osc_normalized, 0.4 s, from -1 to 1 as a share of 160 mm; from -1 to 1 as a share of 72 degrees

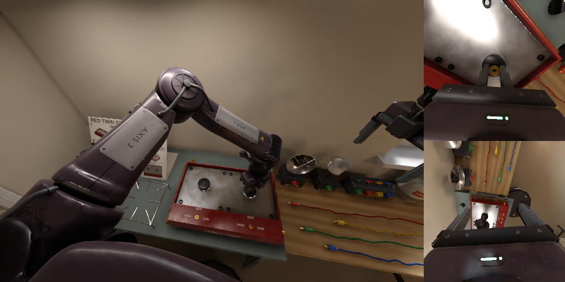R 489 -273 417, 0 0 -100, -90 -44 0, 110. L 476 -20 101, 0 0 -100, 72 -70 0, 23. Base. Camera 132 28 693, 66 26 -70, 36 -93 0

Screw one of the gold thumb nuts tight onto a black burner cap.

[0.000, 0.000, 0.000, 0.000, 0.000, 0.000, -1.00, 0.003, -0.003, 0.000, 0.000, 0.000, -0.006, 0.30, 0.000, 0.000, 0.000]
